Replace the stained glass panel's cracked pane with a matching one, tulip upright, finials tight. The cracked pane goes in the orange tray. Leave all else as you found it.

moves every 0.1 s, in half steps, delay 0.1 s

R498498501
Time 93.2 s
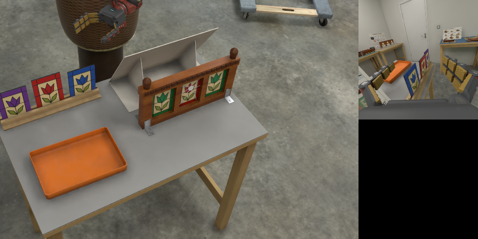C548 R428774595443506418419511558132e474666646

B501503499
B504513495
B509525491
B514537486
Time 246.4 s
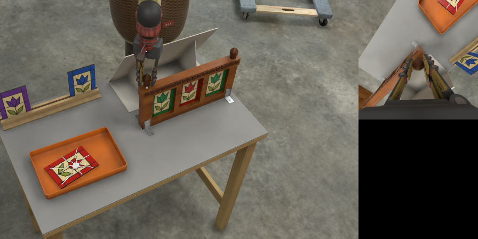C548 R485774538500600500403500523029e488651629

R500502504
hold
hold
R502500504
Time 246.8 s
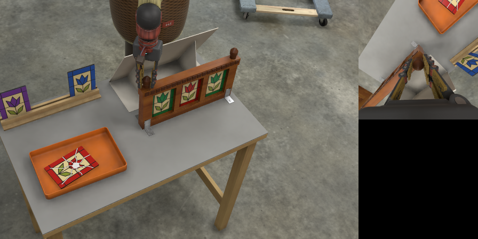C548 R485775538500600500403500523029e488651629

R502504504500508500500
R501502502500550500500
R500498504502594499500
R500498504501620497500
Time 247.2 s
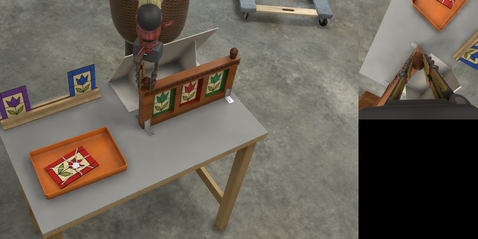C548 R485775538500600500415500553029e488651628

R500498504501626497500
R502498504501626497500
R502498504501626497500
R502498504501626497500
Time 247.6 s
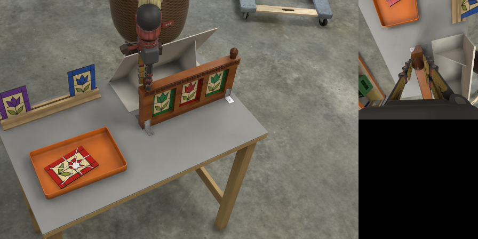C548 R485775538500600500488500599029e488651628

R501498502501626497500
R501498502503626497500
R501498502503626497500
R501498502503628497500
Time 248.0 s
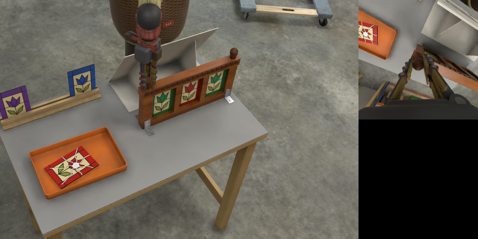C548 R485775538500600499570500571029e488651628

R501498502503628497500
R501498502503626497500
R500498500503626497500
R500498500501626497500
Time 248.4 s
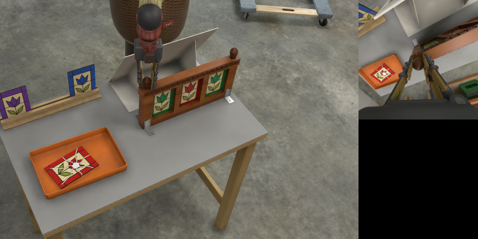C548 R485775538499600500599501490029e488651628

R500498500500626496500
R500498500498626496500
R500498500499626498500
R498496501499626498500
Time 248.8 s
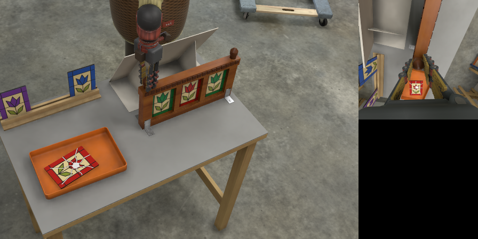C548 R485776538500600501554501416029e488651627

R498496501501628497500
R498496501501628497500
R498496501501626497500
R499496503502626499500
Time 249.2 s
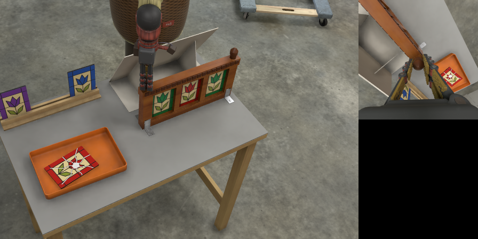C548 R485776538501600500468500405029e488651628

R499496503502626499500
R499496503502626499500
R499496503503618497513
R499496503503578497500
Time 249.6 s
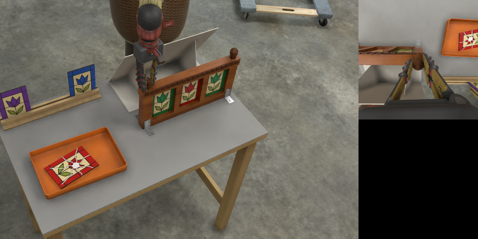C548 R485776538500600499407500464029e488650628

hold
hold
Re501520502
R502496504500500500500
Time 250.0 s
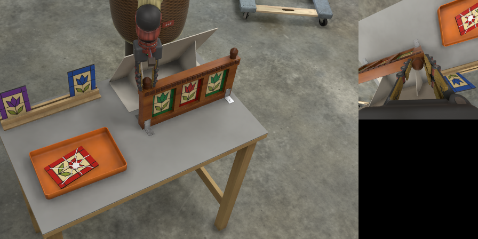C548 R484776537501600500403501477042e488651628

R502496504498492501500
R502496504498450501500
R502496504498404501500
R502496504498380501500
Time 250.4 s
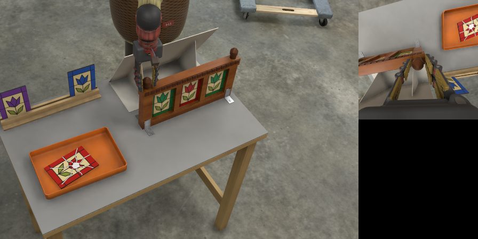C548 R485776538500600500415500447042e488651628

R501496502498376501500
R500496504499374503500
R500496504499374503500
R502494504498374501500
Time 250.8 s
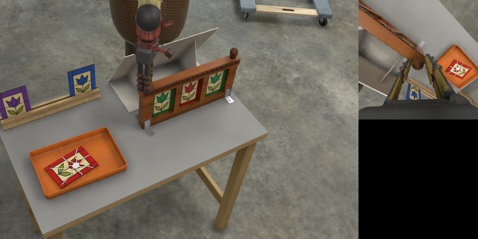C548 R485776538500600500499500400042e488651628

R502494504498374501500
R499496503496374502500
R499496503496374502500
R502496504498374501500
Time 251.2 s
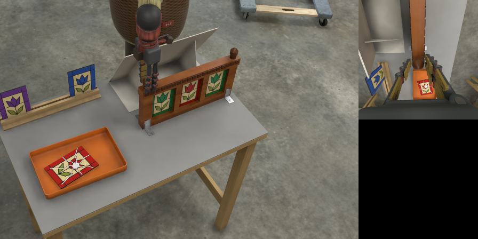C548 R485776538500600500570499429042e488651628

R502496504499374503500
R502498504499374503500
R502496504498374501500
R502496504498376501500
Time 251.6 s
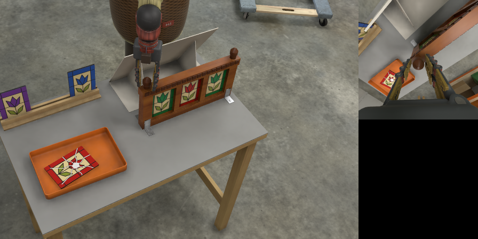C548 R485776538501600500598499521042e488651628

R499496503496376502500
R499496503496374502500
R502496504498374501500
R502496504499374503500
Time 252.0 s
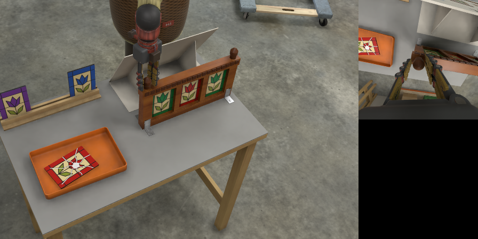C548 R485776538501600500545499589042e488651628

R502496504497374503460
R502496504496374502460
R502496504498382501460
R499496503498424501500
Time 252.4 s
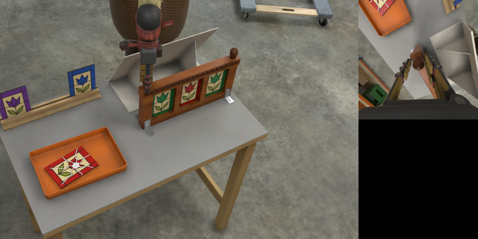C548 R485776538501600500471500596038e488651628

R499496503500478500462
R502496504500546500500
R502496504502596499500
R502496504502620499500
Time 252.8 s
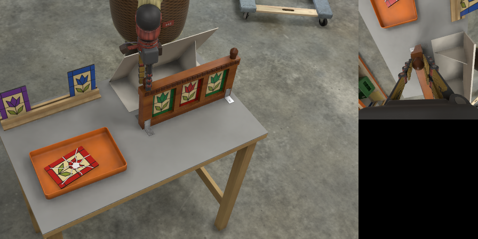C548 R485776538500600500501500600029e488651628

R501496502502626499500
R501496502502626499500
R501496502503626497500
R501496502503626497500
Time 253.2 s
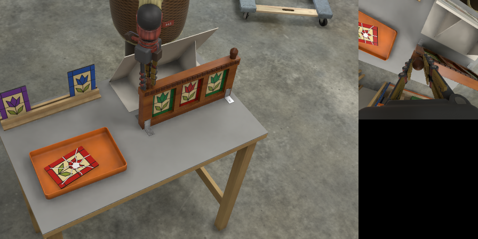C548 R485776538500600500571501570029e488651628

R501496502503626497500
R501496502501626497500
R501496502500626496500
R500496500500626496500
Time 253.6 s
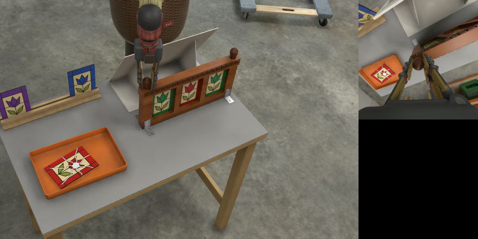C548 R485776538500600500598500478029e488651628

R500496500500626496500
R500496500501626497500
R500496500501626497500
R498496501501626497500
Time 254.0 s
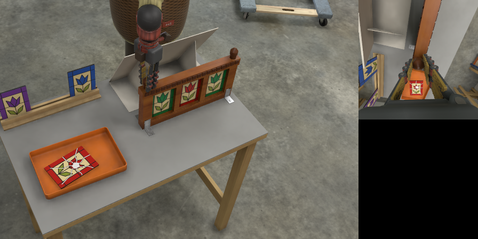C548 R485776538500600501554500416029e488651627

R498496501499626498500
R498496501500626500500
R499496503502626499500
R499496503501626497500
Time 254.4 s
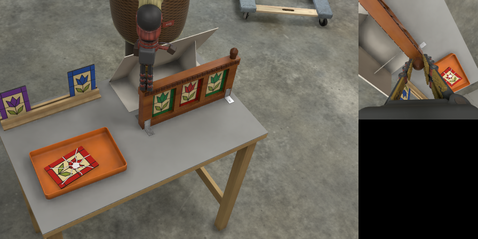C548 R485776538500600500468500405029e488650627

R499496503501626497500
R499496503504626498500
R499496503504618498500
R499496503503578497500
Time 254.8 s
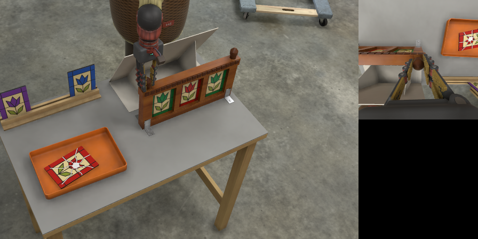C548 R485776538499600500407499464029e488650627

hold
hold
hold
R499496503499500498513
hold
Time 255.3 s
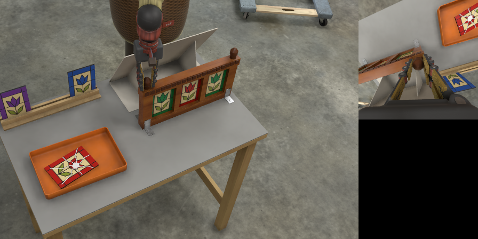C548 R485776538500600500403500477029e488650627

hold
Re501526497
Re501526497
hold
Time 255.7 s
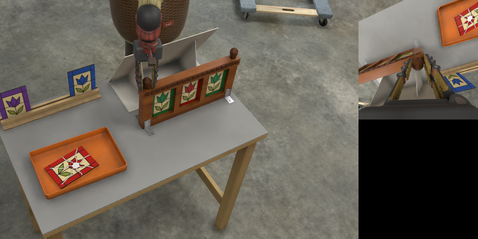C548 R484776537500600500403500477042e488651628

hold
hold
R502496504500472500500
R502496504498426501500
R500496504498390501500
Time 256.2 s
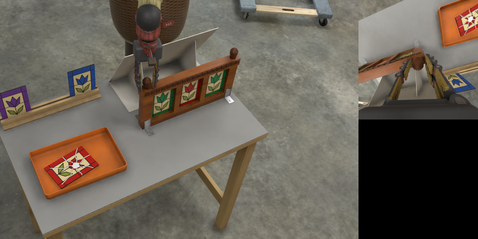C548 R485776537501600500410500456042e488651628

R500496504499376503500
R500496504499374503500
R502496504498374501500
R502496504498374501500
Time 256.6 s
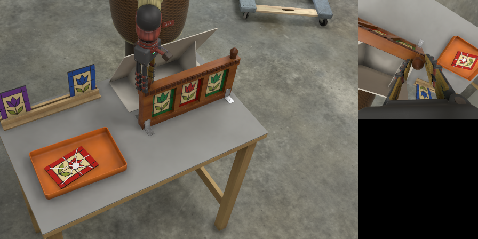C548 R485776538500600500466500406042e488651628

R502496504498374501500
R502496504496374502500
R501496502496374502500
R499496503498374501500
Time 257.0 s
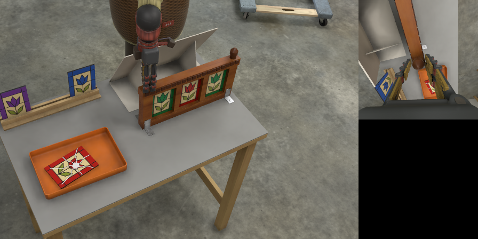C548 R485776538501600500562499421042e488651628

R499496503499374503500
R500498504499376503500
R502496504498374501500
R502496504498374501500
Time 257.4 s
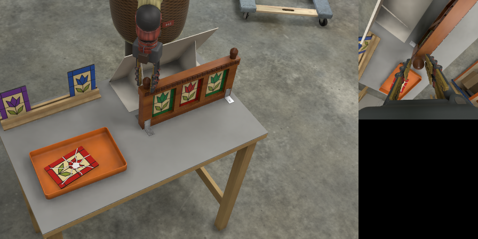C548 R485776538500600500599500487042e488651628

R502496504496374502500
R502498504496374502500
R502496504496374502500
R501496502499376503500
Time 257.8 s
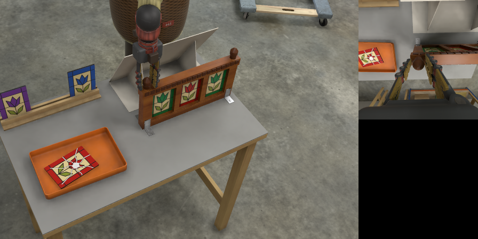C548 R485776538501600500572500570042e488651628

R501496502499376503500
R502496504498374501460
R500496504496374502460
R500496504496400502460
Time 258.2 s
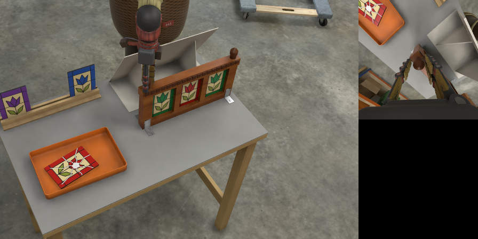C548 R485776538501600500480500598042e488651628

R500496504498448501500
R502496504500512500500
R501496502502574499463
R502496504502612499500
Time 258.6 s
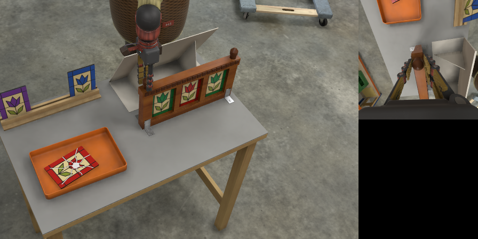C548 R485776538500600500470500595030e488651628

R501496502502624499500
R501496502501626497500
R501496502501626497500
R501496502501626497500
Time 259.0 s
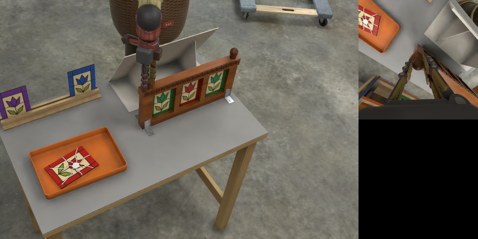C548 R485776538500600499554500584029e488651628

R501496502503626497500
R501496502503626497500
R501496502503626497500
R501496502501626497500
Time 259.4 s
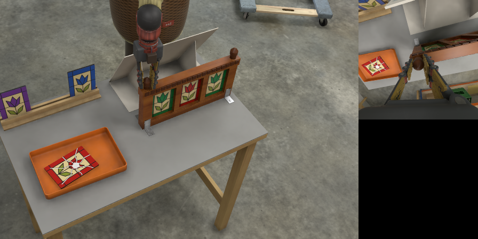C548 R485776538499600500599500511029e488651628

R500496500501626497500
R500496500500626496500
R500496500500626496500
R498496501499626498500
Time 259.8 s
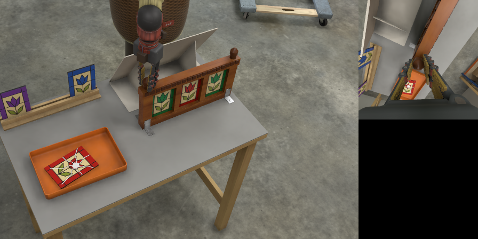C548 R485776538500600501563500422029e488651627

R498496501499626498500
R498496501499626498500
R498496501501626497500
R499496503502626499500
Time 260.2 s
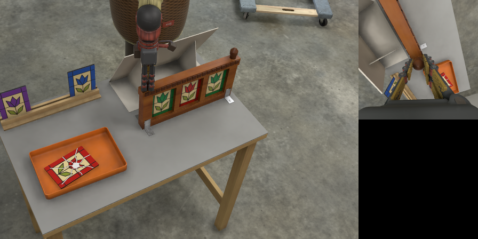C548 R485776538500600500490500401029e488650627

R499496503502626499500
R499496503504626498500
R499496503503626497500
R499496503503600497500
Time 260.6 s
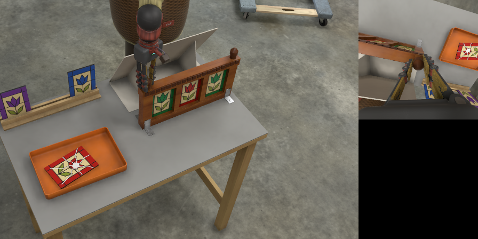C548 R485776538500600500416500446029e488650627

R499496503501552497500
hold
hold
R499496503500500500513
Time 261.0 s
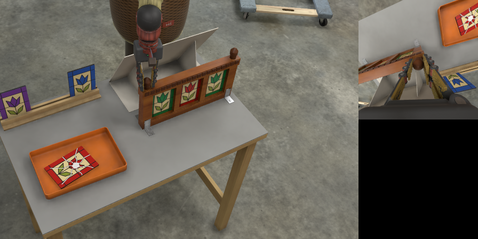C548 R485776538500600500403500477029e488650627

hold
hold
hold
hold
hold
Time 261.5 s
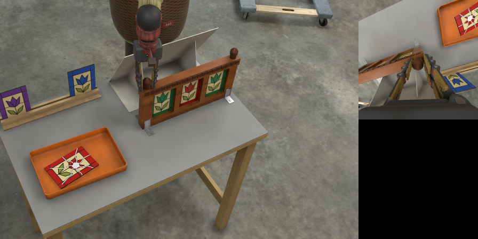C548 R484776537500600500403500477042e488650627

R502496505500492500500
R502496504498450501500
R502498504498404501500
R502498504498380501500
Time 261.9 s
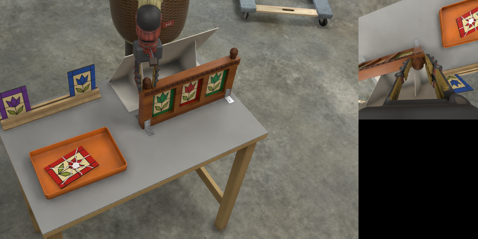C548 R485776538500600500410500456042e488650627

R500496504498374501500
R499496503498374501500
R500496504498374501500
R502496504498374501500
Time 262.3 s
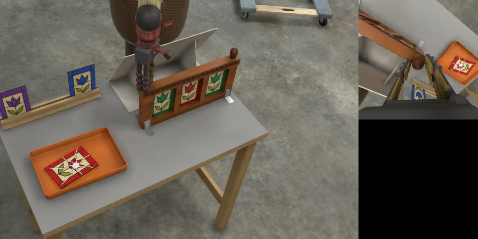C548 R485776538501600500477500403042e488650627

R502496504496374502500
R501496502497374503500
R502496504499374503500
R502496504499376503500
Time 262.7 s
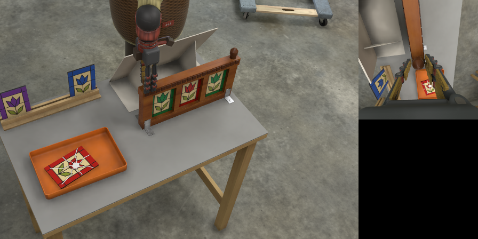C548 R485776538500600500562500421042e488650627

R499496503498376501500
R499496503498374501500
R499496503498374501500
R502496504496374502500
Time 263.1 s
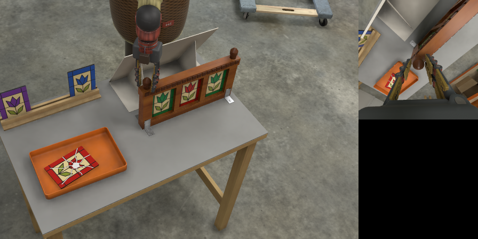C548 R484776538501600500600499499042e488650627

R502496504496374502500
R502496504497374503500
R502496504499374503500
R502496504498374501500
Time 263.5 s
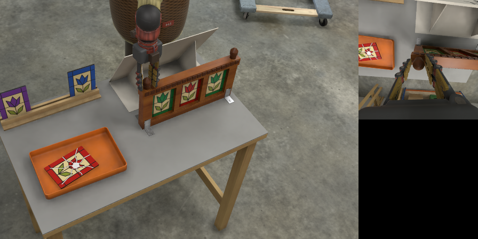C548 R485776538500600500564500577042e488650627

R501496502498376501460
R499496503496376502460
R502496504496382502460
R502496504498424501500
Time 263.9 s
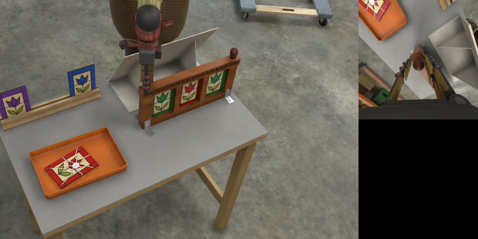C548 R485776538501600500481500598042e488650627

R502496504500478500500
R502496504500544500462
R502496504502594499500
R501496502502620499500
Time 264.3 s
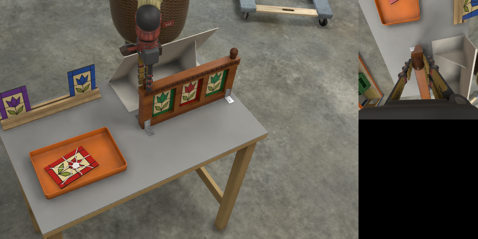C548 R485776538500600500490500599030e488650627

R501496502502626499500
R501496502502626499500
R501496502503626497500
R501496502503626497500
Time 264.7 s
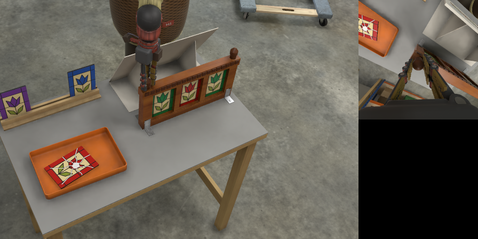C548 R485776538500600500571501570029e488650627

R501496502503626497500
R501496502501626497500
R501496502501626497500
R500496500501626497500
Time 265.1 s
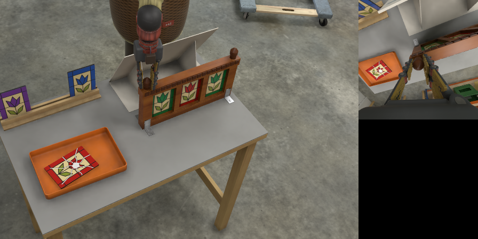C548 R485776538499600500600501500029e488650627

R500496500500626496500
R500496500500626496500
R500496500499626498500
R498496501499626498500
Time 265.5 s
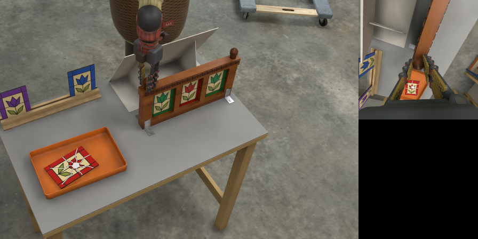C548 R485776538500600501563501422029e488650627

R498496501499626498500
R498496501501626497500
R499496503501626497500
R499496503502628499500
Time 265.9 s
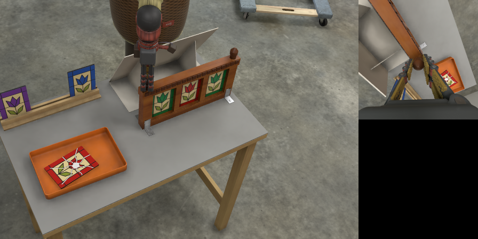C548 R485776538501600500480500402029e487650627

R499496503502630499500
R499496503502630499500
R499496503502620499500
R501496502500578500500
